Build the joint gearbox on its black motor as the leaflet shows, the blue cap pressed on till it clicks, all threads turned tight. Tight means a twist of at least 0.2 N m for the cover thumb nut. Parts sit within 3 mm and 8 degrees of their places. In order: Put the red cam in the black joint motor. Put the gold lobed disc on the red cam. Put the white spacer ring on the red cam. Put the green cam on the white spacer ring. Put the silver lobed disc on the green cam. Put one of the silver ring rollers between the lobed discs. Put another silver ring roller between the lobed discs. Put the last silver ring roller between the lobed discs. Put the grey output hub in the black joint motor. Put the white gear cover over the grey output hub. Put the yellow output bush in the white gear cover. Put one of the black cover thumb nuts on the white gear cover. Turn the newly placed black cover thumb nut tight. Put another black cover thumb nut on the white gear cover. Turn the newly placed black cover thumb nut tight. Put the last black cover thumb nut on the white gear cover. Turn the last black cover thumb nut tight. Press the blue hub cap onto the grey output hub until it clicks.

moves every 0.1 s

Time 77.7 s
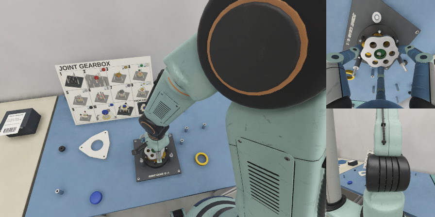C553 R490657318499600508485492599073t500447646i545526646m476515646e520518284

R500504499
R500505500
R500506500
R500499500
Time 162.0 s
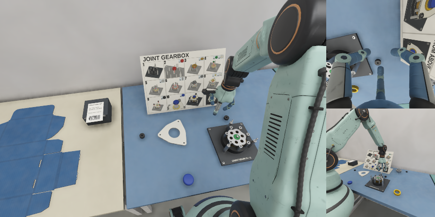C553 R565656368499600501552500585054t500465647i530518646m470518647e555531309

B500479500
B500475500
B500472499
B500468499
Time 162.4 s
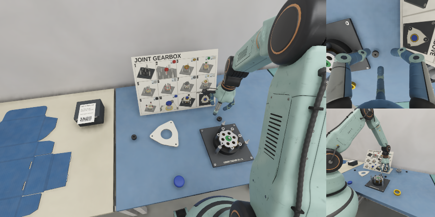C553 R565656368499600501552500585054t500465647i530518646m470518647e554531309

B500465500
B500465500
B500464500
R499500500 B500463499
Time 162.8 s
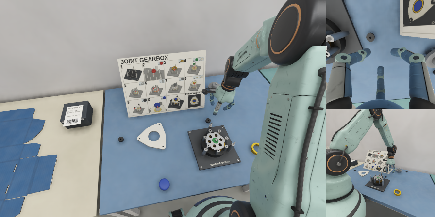C553 R565656368499600500552500585054t500465647i530518646m470518647e555531309

B499463499
B499465500
B500466500
B500469500
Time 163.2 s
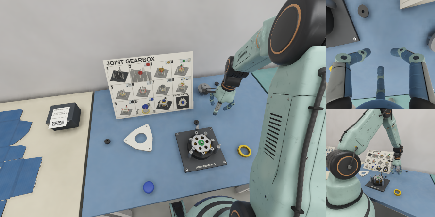C553 R565656369499600501552500585054t500465647i530518646m470518647e554531309

B500471499
B500474500
B500478500
B500483500
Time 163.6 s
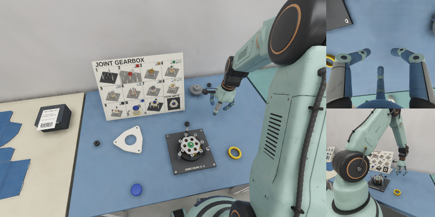C553 R565656369499600500552500585054t500465647i530518646m470518647e554531309

B500488500
B500493500
hold
hold
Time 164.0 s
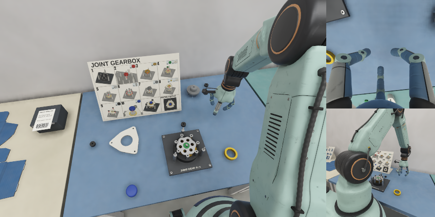C553 R565656368499600500552500585054t500465647i530518646m470518647e554531309

R498500501500498500500
R492499507500489500500
R484499515500477500500
R475498522500465500500
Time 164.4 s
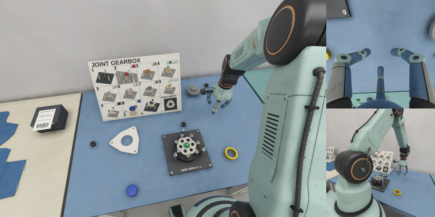C553 R561656372499600500536500593054t500465647i530518646m470518647e552532311

R470497526501459500500
R468497528501456500500
R467497529500454499500
R468498528500456500500
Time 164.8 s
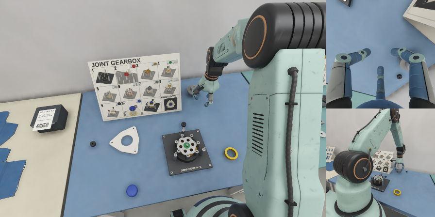C553 R548654384500600500472500596054t500465647i530518646m470518647e546537316

R469498527500457500500
R477501520501467500500
R485504513501478500500
R493503506500489501500
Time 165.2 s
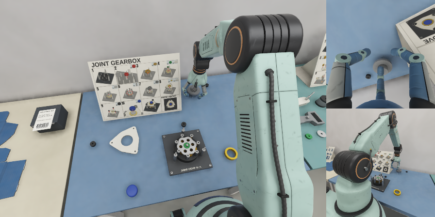C553 R538655393501600500429500571054t500465647i530518646m470518647e541544321

R498501502
hold
R500500500
R500499502
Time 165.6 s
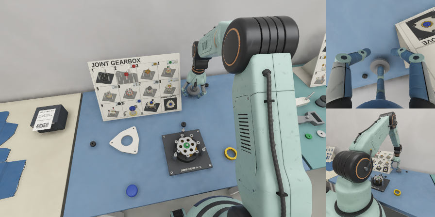C553 R537655393500600500427500568054t500465647i530518646m470518647e541544321

R502496510
R506494520
R509498534
R510506542
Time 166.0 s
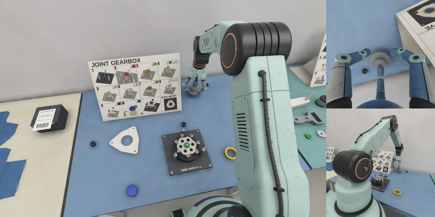C553 R539653402500600500427500569054t500465647i530518646m470518647e542550326

R508515533
R504520517
R501519506
R500516501
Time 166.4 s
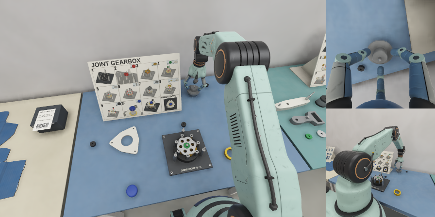C553 R541660411500600499427500568054t500465647i530518646m470518647e544563332

R500510500
hold
hold
Rt500505500i496498500m505497500
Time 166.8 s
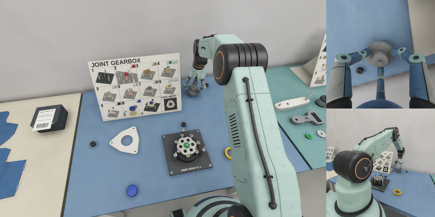C553 R541663411500600500427500569054t500465647i530517646m470518647e544564333

hold
Rt500505500i496498500
Rt500505500i496498500m505497500
Rt500505500i496498500m505497500
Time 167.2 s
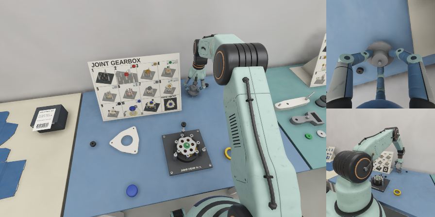C553 R541663411500600500427500569041t500472647i526515646m476514647e544564333

Rt500505500i496498500
Rt500501500i496497500m505497500
R500500500i496497500m500500499
Rt500499499i496497500m500500499
Rt500502499i499500500m502499499
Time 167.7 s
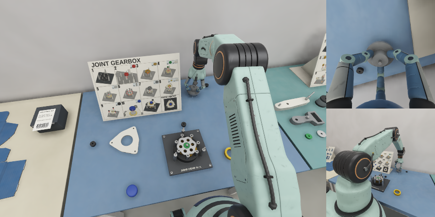C553 R541663411500600500427500569036t500473647i521512647m477514647e544564333

Rt500506498i496498498m508495498
Rt500510497i491495496m512493496
Ri490494495
hold
Rm511493495
Ri491495496
hold
R500498500
R500487498
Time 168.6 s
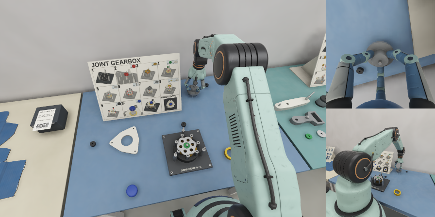C553 R542663411500600500427500569033t500475646i520512646m479513647e544564332

R500476494
R501476475501502500500t500509497i490494496m513493495
R502483456500503500500t500511496i488493495m514492494
R502485446500503500500t500512496i487493494m515491493
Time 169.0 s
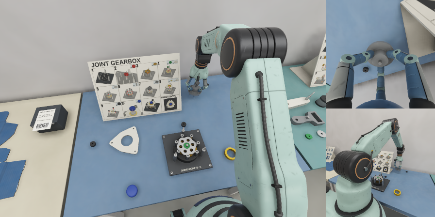C553 R542654401500600501429499570033t500475646i521511646m479513647e544549325

R502487445499503500500
R501488445499503500500
R501489446499503500500
R501489445499503500500
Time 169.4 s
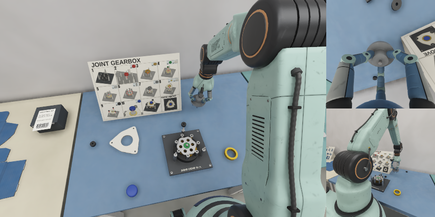C553 R542649377500600501432499573033t500475647i521512646m479513647e544531310

R500488445499503500500
R497488446499503500500
R493489446499503500500
R489489447498503500500
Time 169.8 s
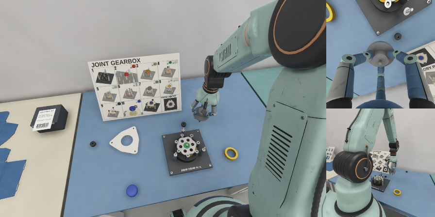C553 R541645353500600502435499576033t500475647i521512646m479513647e543519293

R484488447498503500500
R477489450499503500500
R472490455499503500500
R469493459499503500500
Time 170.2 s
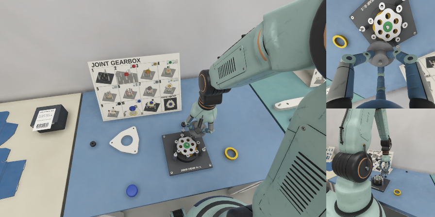C553 R532640331500600501439499579033t500475647i521512646m479513647e542511276

R470498465499503500500
R481510477
R492519491
R497516499
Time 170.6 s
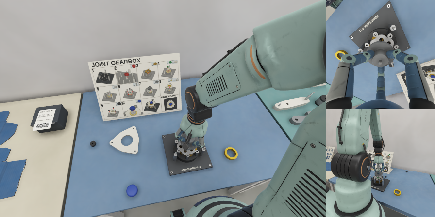C553 R523644321500600501441500581033t500475647i521512646m479513647e539511274

R499507501
hold
hold
hold
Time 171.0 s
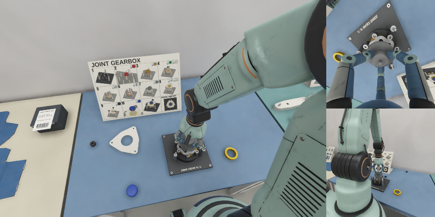C553 R523646321500600500441500581033t500475647i521512646m479513647e539511275

hold
R499500500
R499501500
R499502501
R499503501i487494495
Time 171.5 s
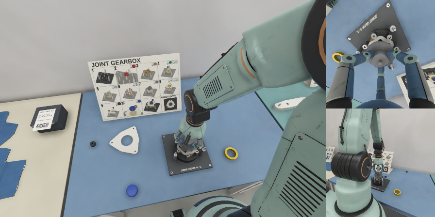C553 R523647321500600500441500581033t500475647i521512646m479513647e538512276

R500504500
R500505499
R500505500
R500504500
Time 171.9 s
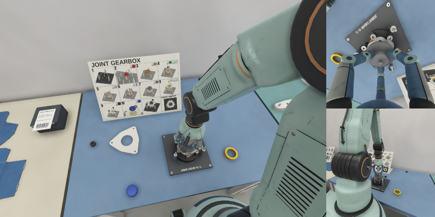C553 R522649321500600500441500581033t500475647i520512646m479513647e538512278

R500504500
R500505500
R500505500
R500504500
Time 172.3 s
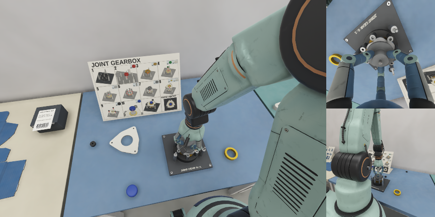C553 R522651321500600500441500581033t500475647i520512646m479513647e537513281

R500504500
R500505500
R500504500
hold
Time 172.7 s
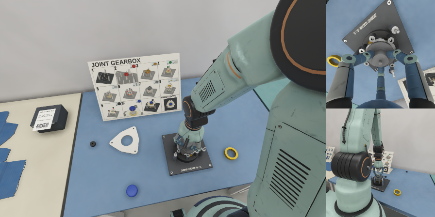C553 R522653321500600500441500581033t500475647i520512646m479513647e536514283

Rt500506498i493497498m508495497
Rt500501500i499500500m501500500
Rt500498500i502501500m498501500
R500500500t500496500i504502500m497502500
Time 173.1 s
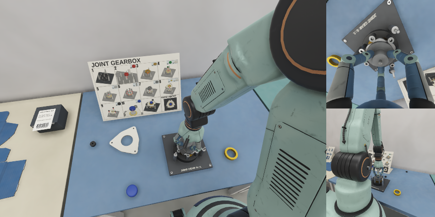C553 R522653321500600500441500581036t500474647i522513647m478514647e536514283

Rt500494499i505503499m495502499
hold
Rt500498500
Ri501501500m499500500
